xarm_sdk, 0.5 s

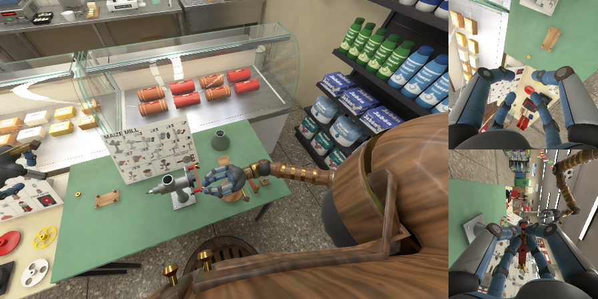R 399 -48 189, -1 100 0, 68 1 74, 19, tips 0 -19 179, 19 0 179, 1 20 179, -19 0 179. L 564 518 384, 37 21 -91, -35 -87 -34, 56, tips 0 38 179, 38 0 179, 0 -38 179, -38 0 179. Base. Camera 101 -23 901, 53 -19 -82, -34 -94 0
right.set_servo_cartesian([399.1, -48.1, 189.0, 90.3, -42.5, -179.9])
right.set_gripper_position(84)
right.move_thumb(0.0, -19.3, 179.2)
right.move_index(19.0, 0.0, 178.9)
right.move_middle(1.5, 19.7, 179.0)
right.move_ring(-19.3, 0.0, 179.2)
left.set_servo_cartesian([564.3, 518.2, 384.3, -159.3, -14.3, -27.0])
left.set_gripper_position(243)
left.move_thumb(0.0, 37.8, 178.6)
left.move_index(37.5, 0.0, 179.0)
left.move_middle(0.0, -37.6, 179.0)
left.move_ring(-37.5, 0.0, 179.0)
base.move(0.0, 0.0, 0.0)

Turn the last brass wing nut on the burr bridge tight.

right.set_servo_cartesian([399.5, -48.3, 188.7, 269.8, -78.8, 0.3])
right.set_gripper_position(72)
right.move_thumb(0.0, -18.1, 178.3)
right.move_index(19.1, 0.0, 178.7)
right.move_middle(-1.6, 17.5, 178.0)
right.move_ring(-19.2, 0.0, 179.2)
left.set_servo_cartesian([564.4, 518.3, 384.2, -159.4, -14.3, -27.0])
left.set_gripper_position(244)
left.move_thumb(0.0, 37.7, 178.6)
left.move_index(37.9, 0.0, 179.1)
left.move_middle(0.0, -37.9, 179.1)
left.move_ring(-37.9, 0.0, 179.1)
